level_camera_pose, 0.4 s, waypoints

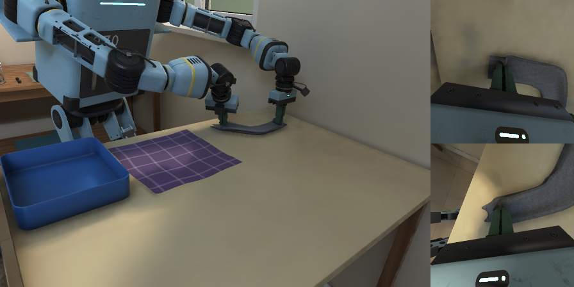R 53 416 1087, 12 90 42, 97 -1 -26, 2. L 275 420 1146, -1 100 0, -76 0 -65, 4. Base. Camera 1246, 2 42 91, 100 -5 0
R513604522512590542597499474002 L569605536499600500424500435004 B500500500

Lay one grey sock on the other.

R513606523512590542597499474001 L568607538499600500424500435000
